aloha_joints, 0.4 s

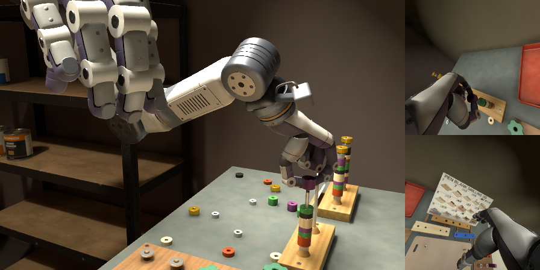R joints 79 6 -67 80 -140 94 -118, 633 53 355, 0 0 -100, 100 0 0, 96, tips 15 -12 123, 21 106 124, 4 106 125, -13 107 122, -28 104 102. L joints 23 24 -1 90 -10 -97 60, 565 458 144, 0 0 -100, -36 -93 0, 8, tips 18 -30 106, 18 -62 108, 7 -45 63, -10 -42 56, -22 -42 51. Torso joints 856. Camera 870 -72 387, -70 67 -25, 69 72 0
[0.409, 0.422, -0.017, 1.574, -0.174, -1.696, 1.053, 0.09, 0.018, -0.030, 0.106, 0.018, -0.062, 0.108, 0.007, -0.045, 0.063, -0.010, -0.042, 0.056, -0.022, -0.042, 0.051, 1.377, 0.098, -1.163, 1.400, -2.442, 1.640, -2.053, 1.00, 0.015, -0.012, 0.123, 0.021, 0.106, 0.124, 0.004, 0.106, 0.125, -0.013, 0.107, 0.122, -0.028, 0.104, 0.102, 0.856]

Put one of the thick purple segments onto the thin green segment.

[0.333, 0.403, 0.021, 1.581, -0.169, -1.573, 1.116, 0.00, 0.016, -0.034, 0.104, 0.019, -0.055, 0.104, 0.007, -0.045, 0.063, -0.011, -0.043, 0.056, -0.022, -0.042, 0.051, 1.377, 0.097, -1.163, 1.401, -2.442, 1.641, -2.053, 1.00, 0.015, -0.012, 0.123, 0.021, 0.106, 0.124, 0.004, 0.106, 0.125, -0.013, 0.107, 0.122, -0.028, 0.104, 0.102, 0.856]
